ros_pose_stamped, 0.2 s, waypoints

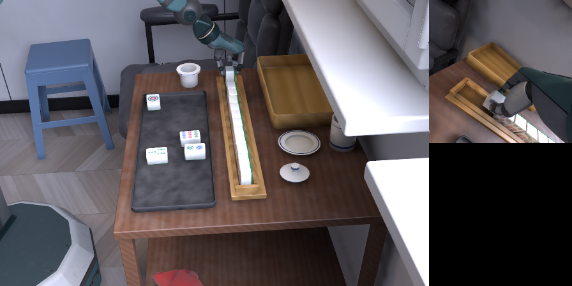R 705 312 86, -3 11 -99, 97 26 0, 12, tips 15 27 125, 15 64 125, 7 44 66. Camera 930 -972 779, -17 79 -59, 98 19 -3
pose: {position: {x: 0.7052, y: 0.3118, z: 0.0861}, orientation: {x: -0.607, y: -0.793, z: -0.035, w: 0.047}}
gripper: {position: 0.0117}
thumb: {thumb_x: 0.0150, thumb_y: 0.0274, thumb_z: 0.1247}
index: {index_x: 0.0154, index_y: 0.0641, index_z: 0.1254}
middle: {middle_x: 0.0068, middle_y: 0.0441, middle_z: 0.0663}

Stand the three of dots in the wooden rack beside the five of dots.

pose: {position: {x: 0.7071, y: 0.3061, z: 0.0717}, orientation: {x: -0.607, y: -0.793, z: -0.031, w: 0.046}}
gripper: {position: 0.0000}
thumb: {thumb_x: 0.0153, thumb_y: 0.0344, thumb_z: 0.1234}
index: {index_x: 0.0162, index_y: 0.0569, index_z: 0.1241}
middle: {middle_x: 0.0067, middle_y: 0.0441, middle_z: 0.0662}
